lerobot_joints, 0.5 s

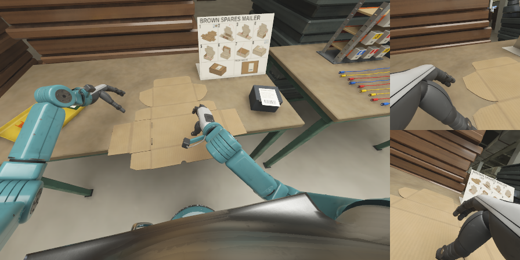R joints 15 13 -40 131 -23 -77 61, 470 -69 890, 43 29 -86, 89 -27 36, 75, tips 15 2 125, 21 92 125, 4 92 125. L joints 48 33 -23 81 55 -59 33, 649 233 893, 9 -58 -81, -99 -14 0, 96, tips 15 12 123, 21 -105 125, 4 -107 125. Torso joints 267. Base. Head -10 56. Camera 154 -13 1310, 55 -10 -83, -18 -98 0
{"right_j1.pos": 15.5, "right_j2.pos": 13.3, "right_j3.pos": -40.3, "right_j4.pos": 131.2, "right_j5.pos": -23.2, "right_j6.pos": -77.2, "right_j7.pos": 61.4, "right_grip.pos": 78, "right_thumb_x.pos": 15.2, "right_thumb_y.pos": 1.9, "right_thumb_z.pos": 124.6, "right_index_x.pos": 21.4, "right_index_y.pos": 92.1, "right_index_z.pos": 125.3, "right_middle_x.pos": 4.4, "right_middle_y.pos": 92.3, "right_middle_z.pos": 125.0, "left_j1.pos": 47.7, "left_j2.pos": 32.8, "left_j3.pos": -23.1, "left_j4.pos": 81.1, "left_j5.pos": 54.9, "left_j6.pos": -59.2, "left_j7.pos": 33.4, "left_grip.pos": 100, "left_thumb_x.pos": 15.2, "left_thumb_y.pos": 12.1, "left_thumb_z.pos": 123.1, "left_index_x.pos": 21.3, "left_index_y.pos": -104.7, "left_index_z.pos": 124.6, "left_middle_x.pos": 4.0, "left_middle_y.pos": -106.5, "left_middle_z.pos": 125.4, "t1.pos": 267.5, "forward.pos": 0.0, "left.pos": 0.0, "turn_left.pos": 0.0, "pan.pos": -10.5, "tilt.pos": 55.8}

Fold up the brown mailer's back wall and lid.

{"right_j1.pos": -0.5, "right_j2.pos": 11.8, "right_j3.pos": -47.7, "right_j4.pos": 125.8, "right_j5.pos": -59.3, "right_j6.pos": -55.9, "right_j7.pos": 93.4, "right_grip.pos": 79, "right_thumb_x.pos": 15.4, "right_thumb_y.pos": 1.5, "right_thumb_z.pos": 124.6, "right_index_x.pos": 21.3, "right_index_y.pos": 92.3, "right_index_z.pos": 125.2, "right_middle_x.pos": 4.4, "right_middle_y.pos": 92.3, "right_middle_z.pos": 125.0, "left_j1.pos": 46.6, "left_j2.pos": 25.1, "left_j3.pos": -14.0, "left_j4.pos": 60.4, "left_j5.pos": 75.3, "left_j6.pos": -46.2, "left_j7.pos": 14.6, "left_grip.pos": 100, "left_thumb_x.pos": 15.2, "left_thumb_y.pos": 12.0, "left_thumb_z.pos": 123.1, "left_index_x.pos": 21.4, "left_index_y.pos": -106.4, "left_index_z.pos": 124.3, "left_middle_x.pos": 4.0, "left_middle_y.pos": -106.9, "left_middle_z.pos": 125.5, "t1.pos": 267.2, "forward.pos": -0.2, "left.pos": 0.1, "turn_left.pos": 0.0, "pan.pos": -10.5, "tilt.pos": 55.8}
